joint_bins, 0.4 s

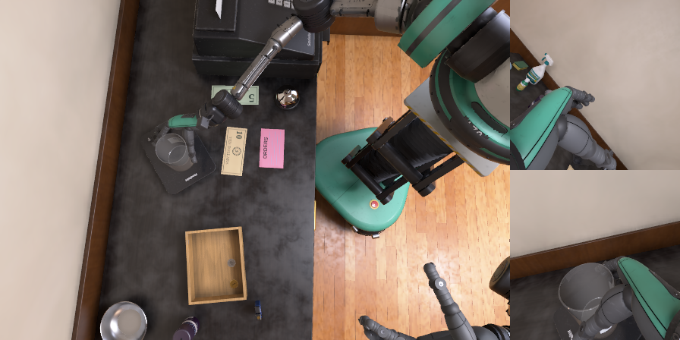R joints 26 59 -33 83 14 -39 121, 616 -479 102, 70 26 -67, 37 -93 3, 96, tips 15 -18 120, 22 105 124, 4 105 125, -12 100 122, -27 95 107. L joints 46 23 -7 112 74 -65 74, 499 59 517, -5 -100 -5, -100 4 1, 96, tips 15 12 123, 21 -106 124, 4 -106 125, -13 -107 122, -28 -104 102. Torso joints 353. Camera 586 -147 1005, -11 -14 -98, -74 67 -1

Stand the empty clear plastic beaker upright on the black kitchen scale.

112 154 138 153 140 124 136 255 127 123 125 128 136 122 128 134 123 128 139 122 127 137 121 128 128 128 128 128 128 128 255 128 128 128 128 128 128 128 128 128 128 128 128 128 128 128 128
